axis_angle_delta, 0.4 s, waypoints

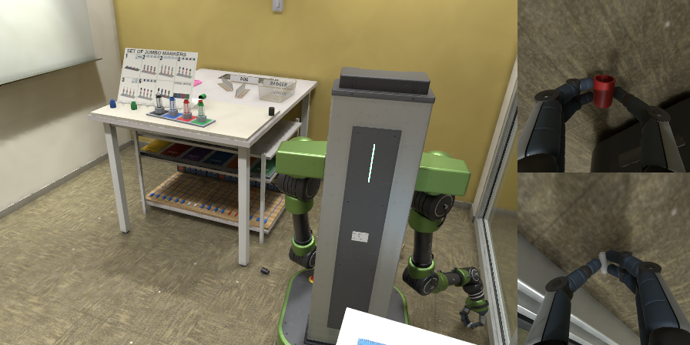R 297 -559 37, 1 0 -100, 63 78 0, 6, tips 0 -12 146, 12 11 147, -12 11 147. L 403 -19 99, 0 0 -100, -71 -71 0, 25, tips 0 21 145, 12 -21 146, -12 -21 146. Base. Camera -1214 69 1437, 87 20 -45, 23 -97 2

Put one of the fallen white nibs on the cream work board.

right position: 5.1 9.6 11.8; rotation: 0.13 0.99 0.00 0.6; gripper: 0.0; thumb: 0.0 0.7 -0.3; index: 0.0 -0.5 -0.2; middle: 0.0 -0.5 -0.2
left gripper: 1.0; thumb: 0.0 -1.0 -0.3; index: 0.0 0.8 -0.2; middle: 0.0 0.8 -0.2
base: 0.0 0.0 0.0
